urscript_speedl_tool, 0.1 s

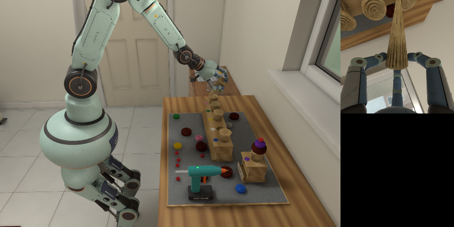R 238 474 973, 77 61 20, 35 -66 67, 33, tips 0 -33 146, 27 16 146, -8 4 146. Base. Camera 1487, -2 56 83, 100 3 0

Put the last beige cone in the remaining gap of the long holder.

speedl(in_tool([-0.186, -0.188, -0.102, -0.35, -0.81, -0.55]), a=5)
rq_move(222)
set_thumb([0.000, 0.000, 0.000])
set_index([0.000, 0.000, 0.000])
set_middle([0.000, 0.000, 0.000])
set_base([0.000, 0.000, 0.00])
